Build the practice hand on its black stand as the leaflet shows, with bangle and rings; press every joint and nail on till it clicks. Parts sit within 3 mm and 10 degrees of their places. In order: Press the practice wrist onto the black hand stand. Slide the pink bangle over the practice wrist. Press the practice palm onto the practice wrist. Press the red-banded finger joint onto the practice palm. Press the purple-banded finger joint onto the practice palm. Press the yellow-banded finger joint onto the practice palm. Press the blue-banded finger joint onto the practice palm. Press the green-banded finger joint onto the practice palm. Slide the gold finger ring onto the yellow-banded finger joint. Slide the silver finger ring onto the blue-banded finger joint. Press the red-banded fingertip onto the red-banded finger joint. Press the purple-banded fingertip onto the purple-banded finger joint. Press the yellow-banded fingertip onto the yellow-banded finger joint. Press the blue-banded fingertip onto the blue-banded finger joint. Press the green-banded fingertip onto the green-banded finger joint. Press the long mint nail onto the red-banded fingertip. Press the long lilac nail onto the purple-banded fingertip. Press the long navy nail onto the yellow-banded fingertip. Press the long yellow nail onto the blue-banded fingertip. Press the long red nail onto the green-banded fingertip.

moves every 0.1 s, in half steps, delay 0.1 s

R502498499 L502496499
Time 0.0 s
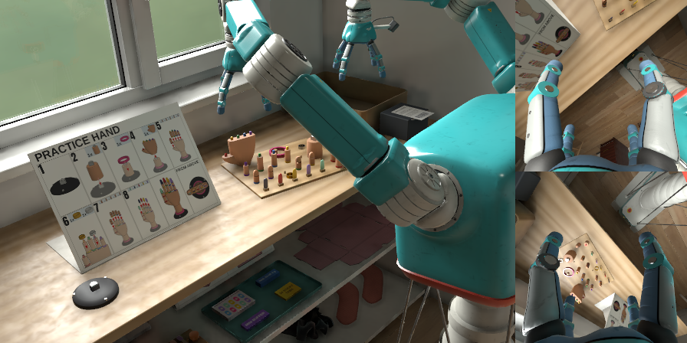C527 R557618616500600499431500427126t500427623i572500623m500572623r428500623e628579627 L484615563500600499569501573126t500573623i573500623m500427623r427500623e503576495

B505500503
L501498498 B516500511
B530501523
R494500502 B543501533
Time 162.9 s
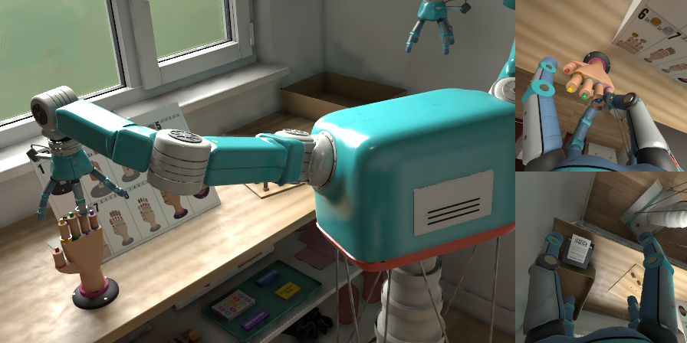C527 R615617662500600500406500465126t500427623i572500623m500572623r428500623e674586624 L399645504501600500459501591018t500512623i578500620m500481624r415500617e459604467

L499504498
L499504498
L499504498
L500504500
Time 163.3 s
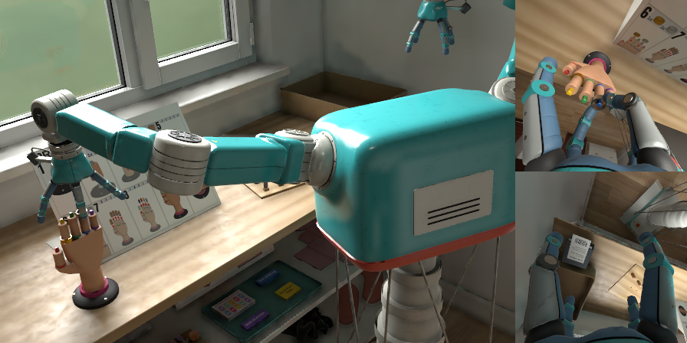C527 R615617662500600500406500465126t500427623i572500623m500572623r428500623e674586624 L399647504501600499459501591018t500512623i578500620m500481624r415500617e459604467

L500504500
hold
L501500498
hold
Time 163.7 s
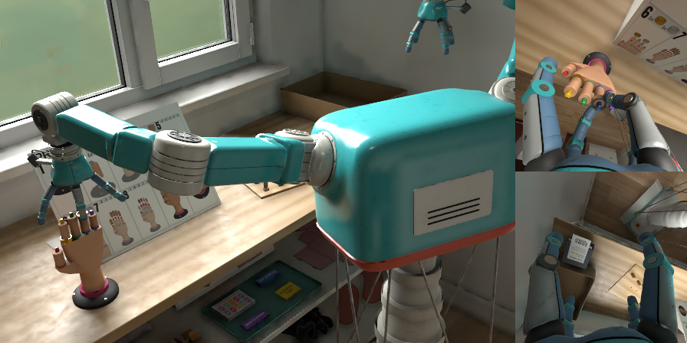C527 R615617662500600500406500465126t500427623i572500623m500572623r428500623e674586624 L399648504501600499459501591018t500512623i578500620m500481624r415500617e459604467

hold
L500510500e499510496
L500522500
L500526500
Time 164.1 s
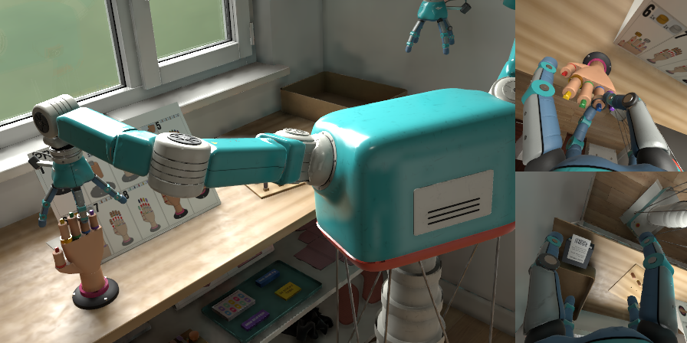C527 R615617662500600500406500465126t500427623i572500623m500572623r428500623e674586624 L399650504501600500459501591018t500512623i578500620m500481624r415500617e459605466

L499526498
L501524498
L500518500
L500512500
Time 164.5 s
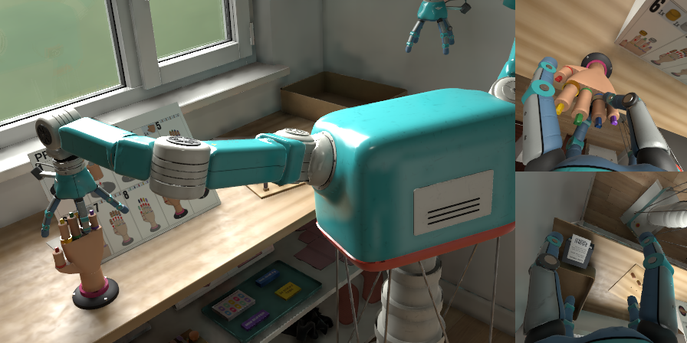C527 R615617662500600500406500465126t500427623i572500623m500572623r428500623e674586624 L399655504501600499459501591018t500512623i578500620m500481624r415500617e460606466

L500506500
L501502498
hold
hold
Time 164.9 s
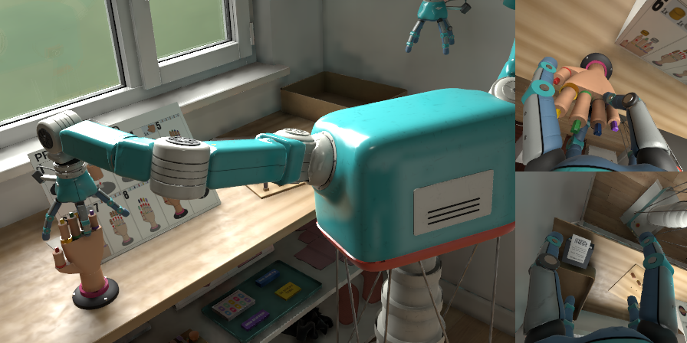C527 R615617662500600500406500465126t500427623i572500623m500572623r428500623e674586624 L399657504501600500459501591018t500512623i578500620m500481624r415500617e460606466

hold
Lt500496499m500506498r499500499
Lt500501500m500501500r499500500
Lt500501500m500498500
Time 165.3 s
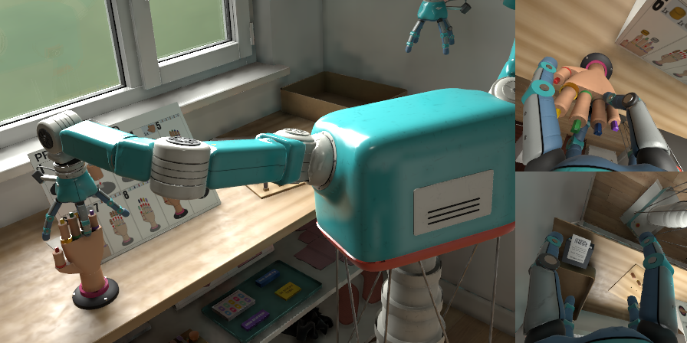C527 R615617662500600500406500465126t500427623i572500623m500572623r428500623e674586624 L399657504501600499459501591019t500513624i578500620m500481624r415500618e460606466

Lt500503500m500497500
Lt500503499m500496499
Lt500508499i505500497m500494499r497500498
Li511500494m500498499r493500495
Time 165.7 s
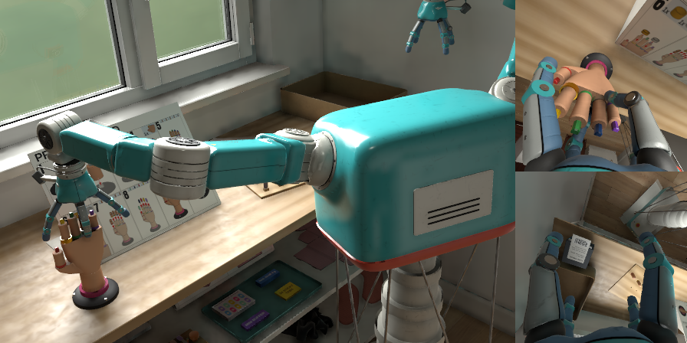C527 R615617662500600500406500465126t500427623i572500623m500572623r428500623e674586624 L399657504501600499459501591025t500516623i579500620m500478624r415500617e460606466

Lt500505500i513500492r492500494
Li509500494m500502500r493500495
Li508500494r495500496
Lr497500497
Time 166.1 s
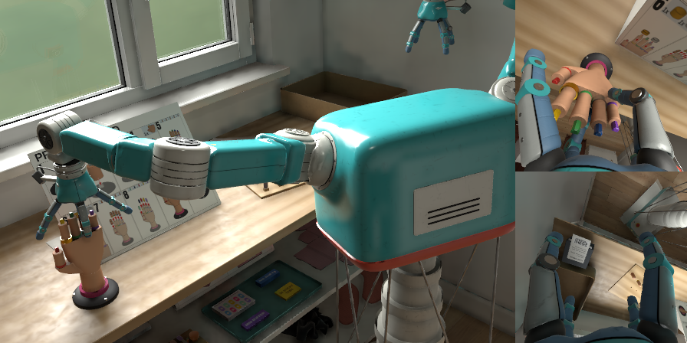C527 R615617662500600500406500465126t500427623i572500623m500572623r428500623e674586624 L399657504501600499459501591032t500522623i590500613m500477623r407500612e460606465

Li505500496r497500497
L500490500
L500476500r497500497
L500464500
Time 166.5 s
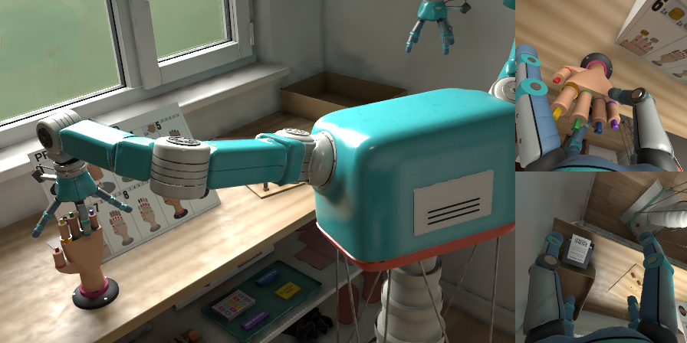C527 R615617662500600500406500465126t500427623i572500623m500572623r428500623e674586624 L399656504501600500459501591031t500522623i596500609m500477624r407500611e460606466

L499454498
L501450498
L502450499e495500505
L513454511500504500500
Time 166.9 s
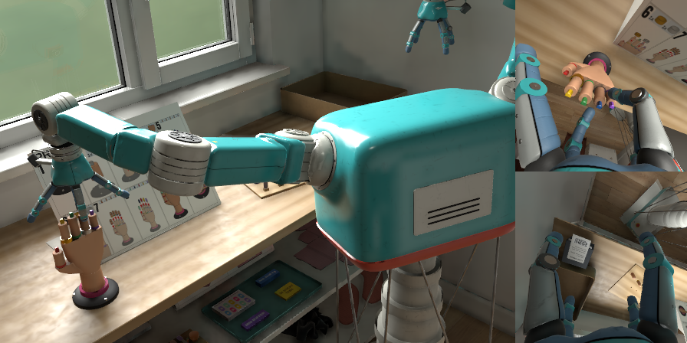C527 R615617662500600500406500465126t500427623i572500623m500572623r428500623e674586624 L399646504501600499459501591031t500522623i596500608m500477624r407500611e460604466

L532458530500510500500
L552470550500516500500
L568488564500520500500
L574504570500522500500e501506496
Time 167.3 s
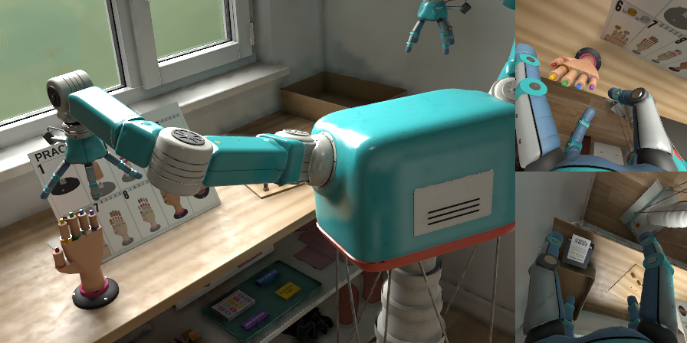C527 R615617662500600500406500465126t500427623i572500623m500572623r428500623e674586624 L408639512501600499467501594031t500522623i596500608m500477624r407500611e460604467

L577512572500522500500
L575514572502524499500
L575516572501524498500
L575518574499526498500
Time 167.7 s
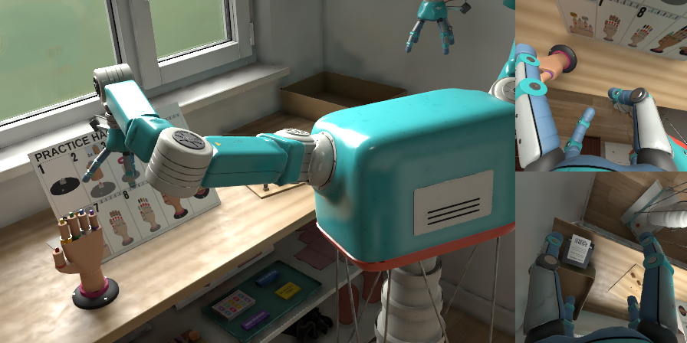C527 R615617662500600500406500465126t500427623i572500623m500572623r428500623e674586624 L424642528500600499485501599031t500522623i596500608m500477624r407500611e459604467

L577518572500526500500e470504527
L577518572502528499500e464506535
L574516570502528499500e461502545
L575516572502528499500
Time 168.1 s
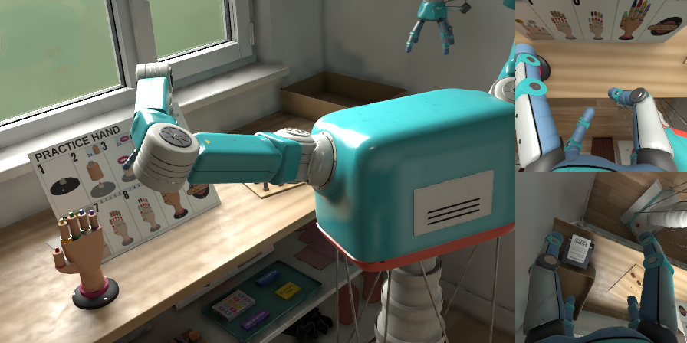C527 R615617662500600500406500465126t500427623i572500623m500572623r428500623e674586624 L441647544500600499505501600031t500522623i596500608m500478624r407500611e453605473

L575516572500528500500
L575518572499528498500
L575518572501530498500
L575518572502530499500
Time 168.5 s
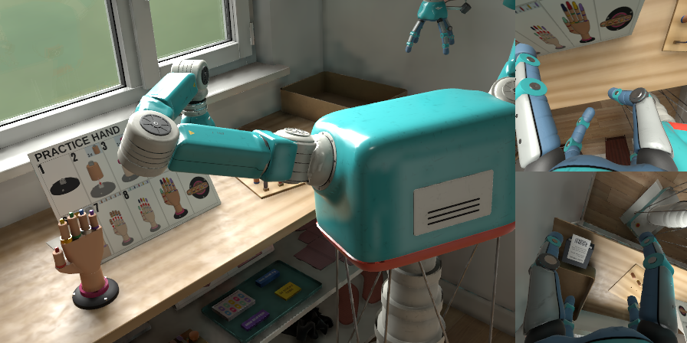C527 R615617662500600500406500465126t500427623i572500623m500572623r428500623e674586624 L458651561500600499527501596031t500522623i596500608m500478624r407500611e443604488

L577516572500530500500
L575516572500530500500
L575518572502530499500e484510625
L574518570502528499500e496510624
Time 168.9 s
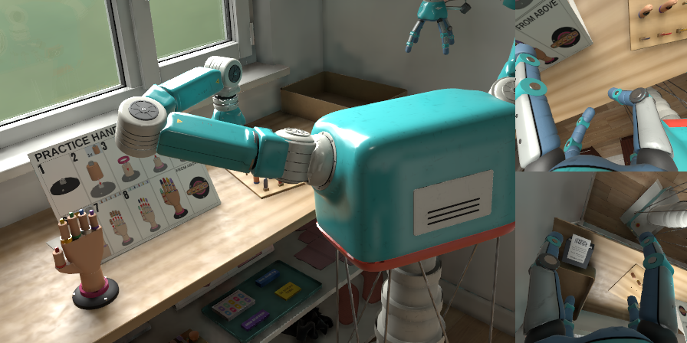C527 R615618662500600500406500465126t500427623i572500623m500572623r428500623e674586624 L474655577500600499549501587031t500522623i596500608m500478624r407500611e434607514

L577516572502530499500e507512627
L577516572500530500500e519512626
L575516572500528500500
L574516570502528499500
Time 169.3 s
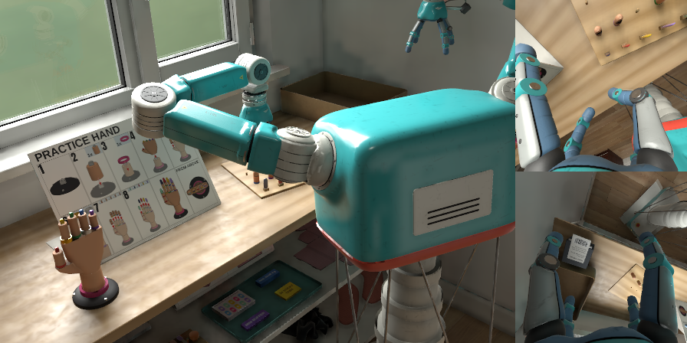C527 R615617662500600500406500465126t500427623i572500623m500572623r428500623e674586624 L491660593500600499567501574031t500522623i596500608m500478624r407500611e436609542

L576518570502528499500
L576518570502528499500
L577516572502528499500
L574516570502528501500
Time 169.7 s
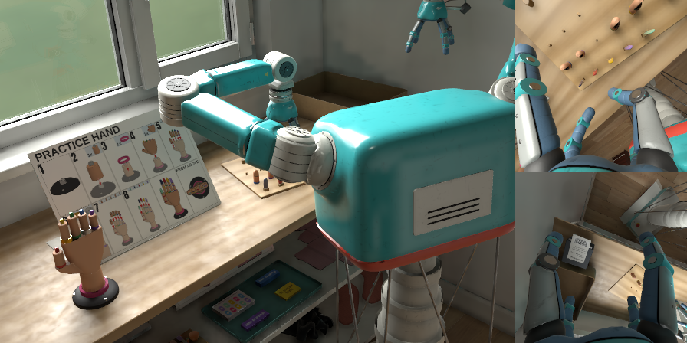C527 R615618662500600500406500465126t500427623i572500623m500572623r428500623e674586624 L508664609500600499581500558031t500522623i596500608m500478624r407500611e446613566

L577516572502526501500
L576518570500524500500
L574518570500524500500e578510561
L574520568502524499500
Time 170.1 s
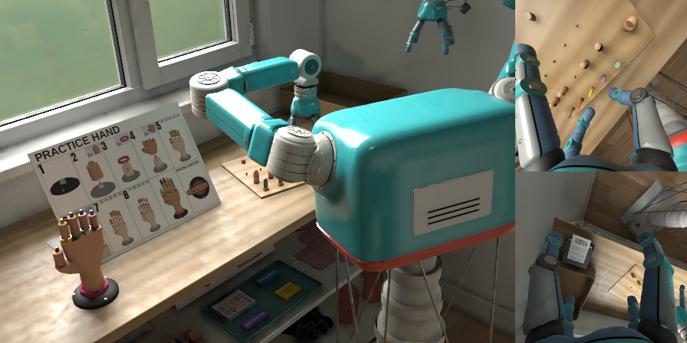C527 R615618662500600500406500465126t500427623i572500623m500572623r428500623e674586624 L525669625499600499591501541031t500522623i596500608m500478624r407500611e462617584

L571522565502522499500
L563526559502520499500
L554528551502516499500
L542532538502512499500
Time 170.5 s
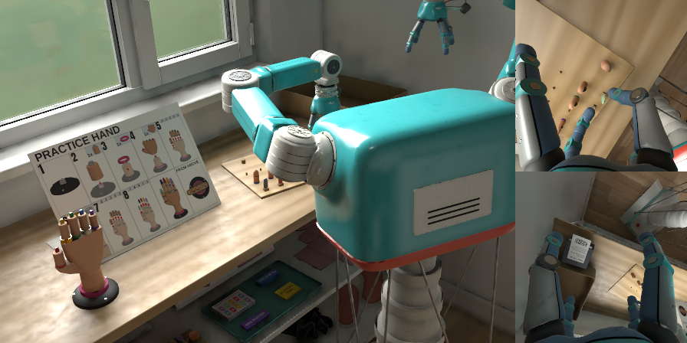C527 R615618662500600500406500465126t500427623i572500623m500572623r428500623e674586624 L539675639499600499597501526031t500522623i596500608m500478624r407500611e480620594

L526534524502510499500
L513530511502506499500
L505522503
L502512499
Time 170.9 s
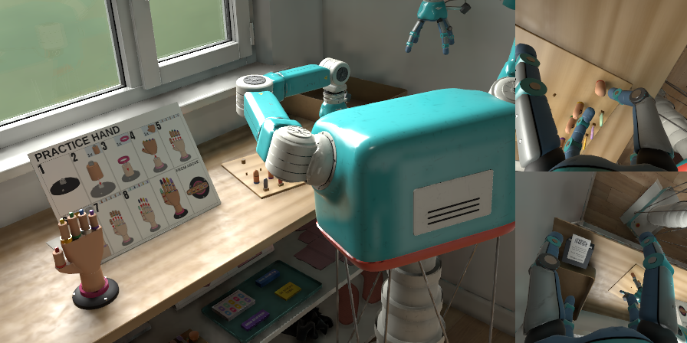C527 R615618662500600500406500465126t500427623i572500623m500572623r428500623e674586624 L544682644500600500598500520031t500522623i596500608m500478624r407500611e489625598

hold
L499498498
hold
hold
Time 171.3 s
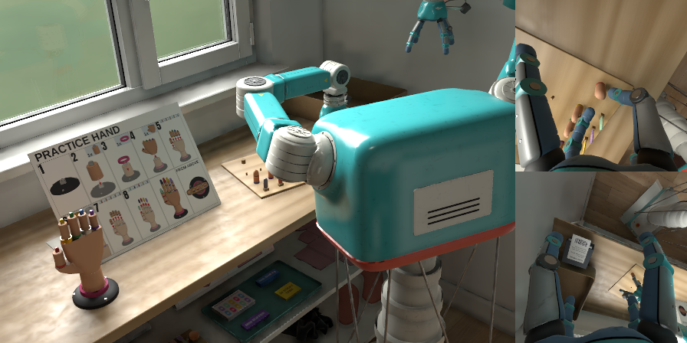C527 R615617662500600500406500465126t500427623i572500623m500572623r428500623e674586624 L544683644500600500598500520031t500522623i596500608m500478624r407500611e489626598

L500510500500508500500
L500522500500514500500
L499530498500512500500
L499532498500508500500
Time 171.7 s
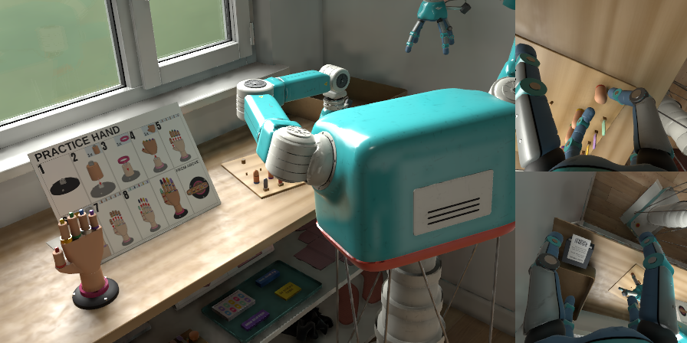C527 R615618662500600500406500465126t500427623i572500623m500572623r428500623e674586624 L544687644500600500599500514031t500522623i596500608m500478624r407500611e489627598

L499530498
L500524500
L502516499
L501508498
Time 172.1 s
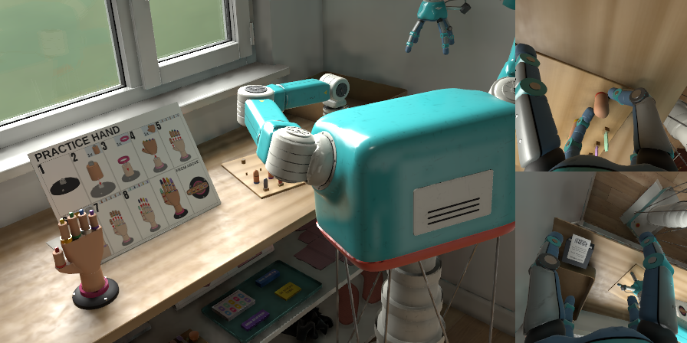C527 R615618662500600500406500465126t500427623i572500623m500572623r428500623e674586624 L544693644500600500599500511031t500522623i596500608m500478624r407500611e489631598

L499502498
hold
L500498500
hold
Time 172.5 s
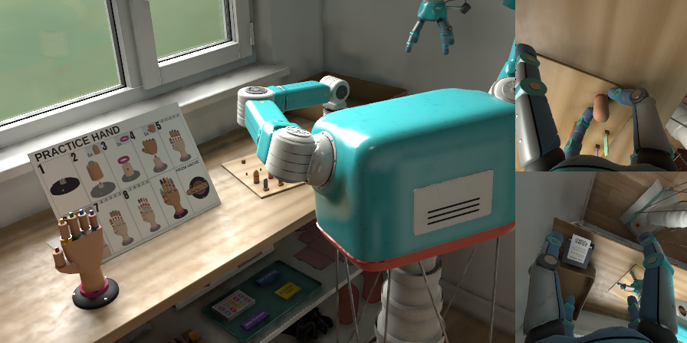C527 R615617662500600500406500465126t500427623i572500623m500572623r428500623e674586624 L544694644500600500599500511031t500522623i596500608m500478624r407500611e489632598

Lt500496500m500505500r497500497
Lt500495500m500506500
hold
Lt500495500m500506499
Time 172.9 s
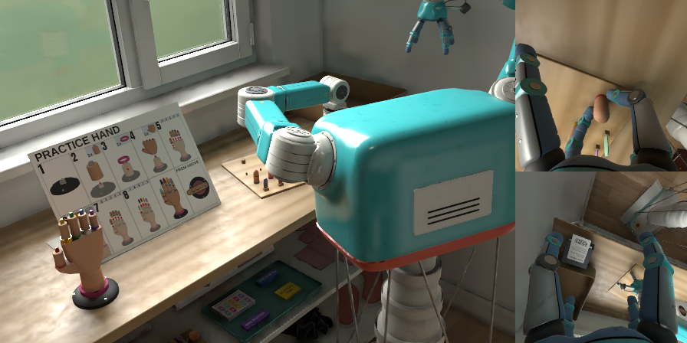C527 R615618662500600500406500465126t500427623i572500623m500572623r428500623e674586624 L544694644500600500599500511024t500519623i596500608m500481624r407500611e489632598

Lt500496498m500507497r497500497
Lt500486493i496500503m500521488r499500499
Lt500497499i500500501m500504498r497500497
Lt500491496i497500502m500513494r498500498
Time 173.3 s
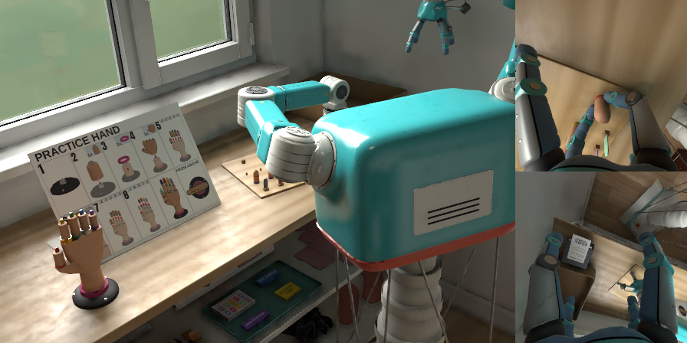C527 R615618662500600500406500465126t500427623i572500623m500572623r428500623e674586624 L544694644500600500599500511015t500515622i595500610m500487622r408500612e489632598

Lt500482490i496500503m500523485r500500499
Lt500477485i495500504m500530478r502500502
L499494498t500479486i495500504m500528480r504500503
L499482498t500481488i495500504m500527482r503500502
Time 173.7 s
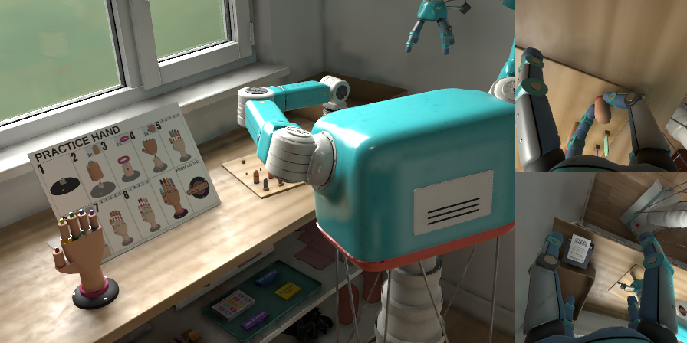C527 R615618662500600500406500465126t500427623i572500623m500572623r428500623e674586624 L544694644500600500599500511013t500514622i591500613m500487622r411500615e489632598

L501472498t500482489i494500504m500526483r503500502
L501470498i494500504m500525483r503500502
L501472498t500483489i494500503r504500503
L501482498t500483490i494500503m500525484
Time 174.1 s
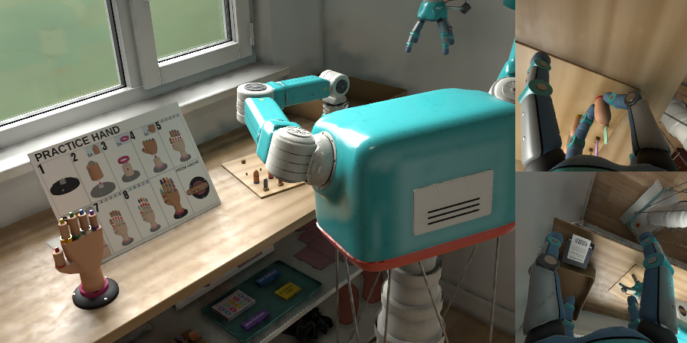C527 R615617662500600500406500465126t500427623i572500623m500572623r428500623e674586624 L544689644500600500599500511013t500514622i585500617m500487622r414500617e489630598

Li494500503
Lr499500500
L500496500
Li497500502m500524484
L499494498
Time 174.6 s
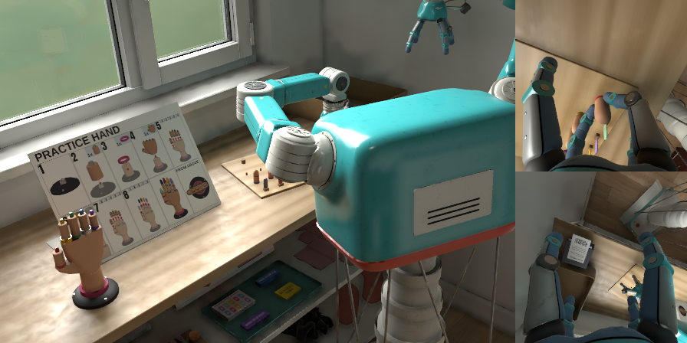C527 R615618662500600500406500465126t500427623i572500623m500572623r428500623e674586624 L544688644500600500599500511013t500514622i578500620m500487622r417500619e489629598

L496484493t500484490i497500501m500523485
L488470487500496500500
L468458468500490500500
L450454448499486498500
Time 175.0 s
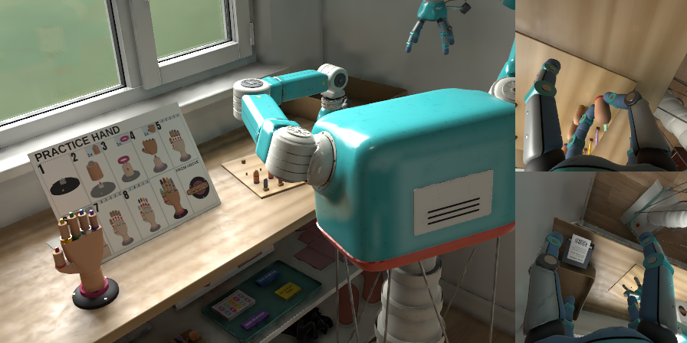C527 R615618662500600500406500465126t500427623i572500623m500572623r428500623e674586624 L542684642500600500599500513013t500514622i575500622m500487622r417500619e487627597

L436456435501482498500
L430462429500480500500
L427468427500480500500
L425472426500480500500
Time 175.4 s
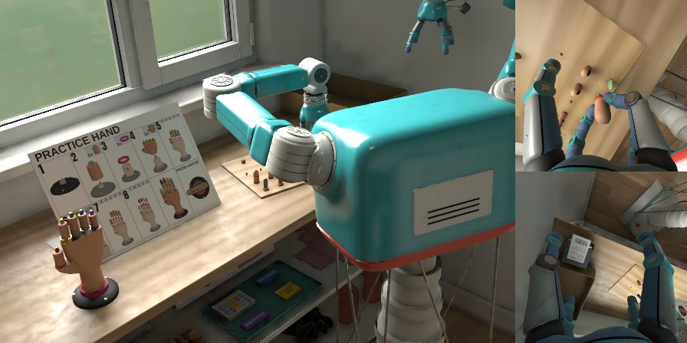C527 R615618662500600500406500465126t500427623i572500623m500572623r428500623e674586624 L528675628501600501596499527013t500514622i575500622m500487622r417500619e469621589

L424472424500478500500
L427472425498478501500
L425474426498478501500
L425474426500476500500
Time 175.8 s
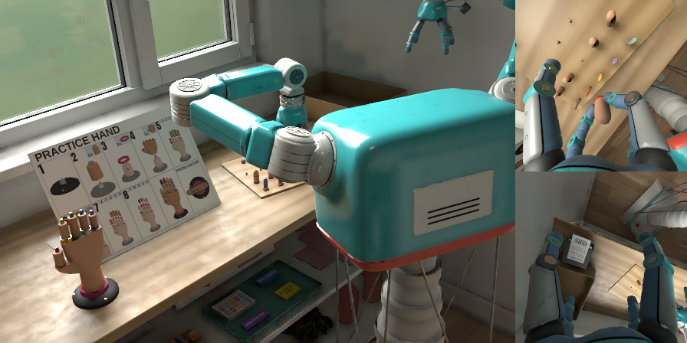C527 R615617662500600500406500465126t500427623i572500623m500572623r428500623e674586624 L511670612501600501591499542013t500514622i575500622m500487622r417500619e451617574

L424472424500476500500e442476400
L426472423500476500500e450472392
L427474425499474498500
L425474426499474498500
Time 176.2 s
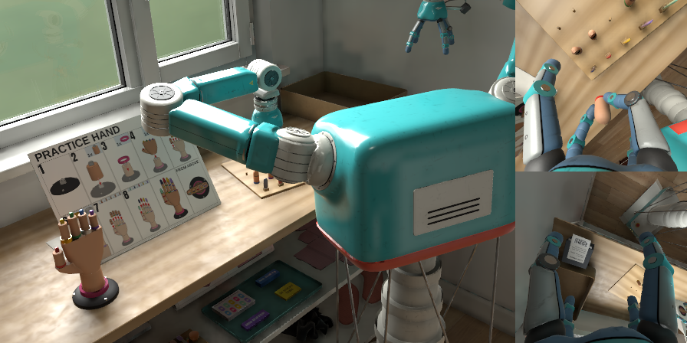C527 R615618662500600500406500465126t500427623i572500623m500572623r428500623e674586624 L494664595501600502581498559013t500514622i575500622m500487622r417500619e438612552

L424474424500474500500
L424472424500476500500
L424472424500474500500
L424472424500474500500
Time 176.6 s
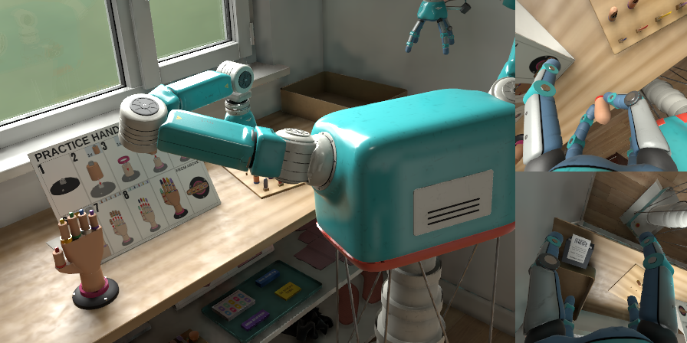C527 R615617662500600500406500465126t500427623i572500623m500572623r428500623e674586624 L477659579501600503568497573013t500514622i575500622m500487622r417500619e433609523

L425474426500474500500
L427474425500474500500
L425472426500474500500
L424472424500472500500e553496402
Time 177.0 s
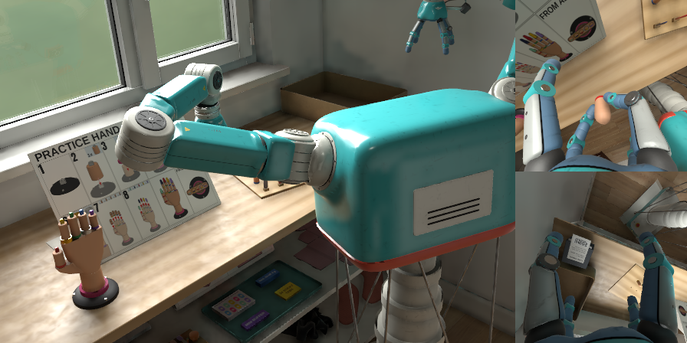C527 R615617662500600500406500465126t500427623i572500623m500572623r428500623e674586624 L461654563501600503552497585013t500514622i575500622m500487622r417500619e440605494

L424474424500474500500
L425474426500474500500
L424474424500474500500
L425474426500474500500
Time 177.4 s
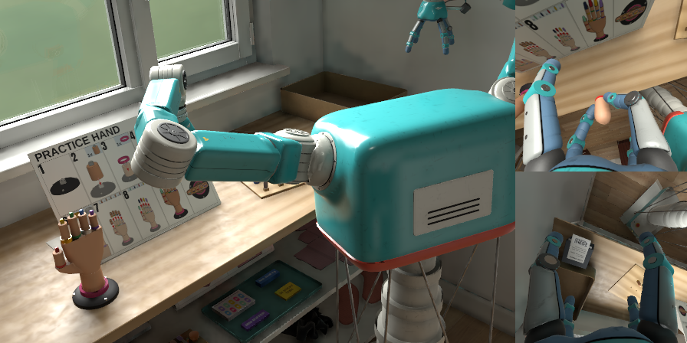C527 R615617662500600500406500465126t500427623i572500623m500572623r428500623e674586624 L444648547501600504533496594013t500514622i575500622m500487622r417500619e452604475

L425474426500474500500e535506463
L425474426501476502500e527506471
L425474426501476502500e523502479
L427474425500476500500e517498487
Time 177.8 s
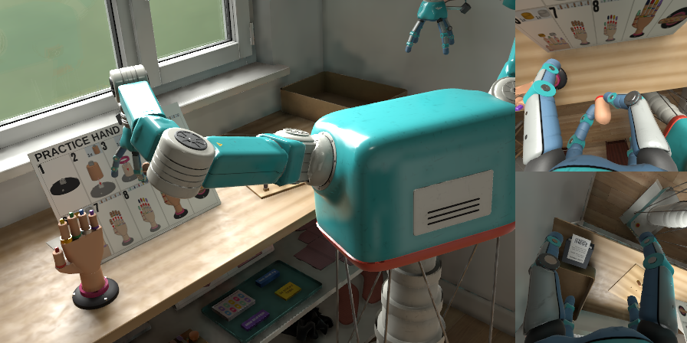C527 R615617662500600500406500465126t500427623i572500623m500572623r428500623e674586624 L427643530500600505515495599013t500514622i575500622m500487622r417500619e460604466

L427474425500476500500e509498495
L425474426500476500500e502496499
L425474426500478500500e495496505
L425478428500478500500e489494512
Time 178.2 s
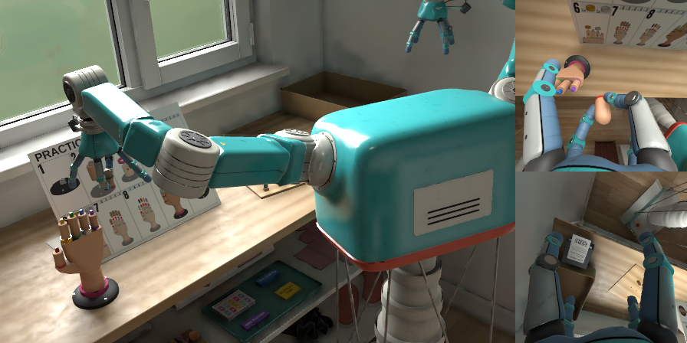C527 R615617662500600500406500465126t500427623i572500623m500572623r428500623e674586624 L410637514500600505496495600013t500514622i575500622m500487622r417500619e463604464

L423486426500478500500e484496517
L425498426500480500500e478500519
L431522432501482502500e480506516
L442544444501484502500e482510511
